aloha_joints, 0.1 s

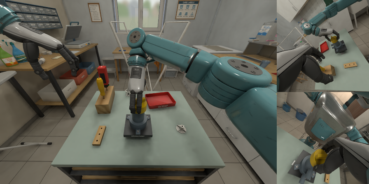R joints 114 -2 -85 49 132 -115 -106, 474 0 1034, 0 0 -100, -98 17 0, 51, tips 16 13 125, 24 79 126, 5 78 125. L joints 97 43 -29 90 98 -112 -13, 491 253 1151, -1 0 -100, -42 91 0, 64, tips 15 -7 125, 24 -86 126, 6 -86 125. Torso joints 214. Base. Head 0 35. Camera 196 0 1284, 82 0 -57, 0 -100 0
[1.689, 0.745, -0.504, 1.579, 1.715, -1.956, -0.228, 0.66, 0.015, -0.007, 0.125, 0.024, -0.086, 0.126, 0.006, -0.086, 0.125, 1.984, -0.036, -1.485, 0.858, 2.302, -2.011, -1.852, 0.53, 0.016, 0.013, 0.125, 0.024, 0.079, 0.126, 0.005, 0.078, 0.125, 0.214, 0.000, 0.000, 0.000, -0.001, 0.612]

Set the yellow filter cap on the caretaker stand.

[1.695, 0.745, -0.504, 1.578, 1.717, -1.959, -0.225, 0.67, 0.015, -0.008, 0.124, 0.024, -0.086, 0.126, 0.006, -0.087, 0.125, 2.043, -0.037, -1.543, 0.833, 2.379, -2.011, -1.858, 0.38, 0.020, 0.053, 0.114, 0.022, 0.059, 0.122, 0.006, 0.059, 0.119, 0.213, 0.000, 0.000, 0.000, -0.001, 0.612]
